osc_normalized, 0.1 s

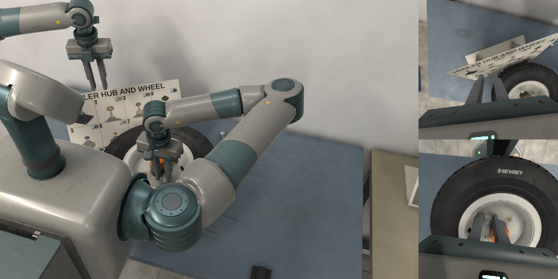R 375 -71 161, -1 0 -100, 7 100 0, 25. L 560 220 322, 0 0 -100, 34 -94 0, 27. Base. Camera -279 -412 1086, 67 20 -72, 29 -96 1

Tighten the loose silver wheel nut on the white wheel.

[0.003, -0.008, -0.002, 0.000, 0.001, 0.332, 0.61, 0.000, 0.000, 0.000, 0.000, 0.000, 0.000, 0.58, 0.000, 0.000, 0.000]
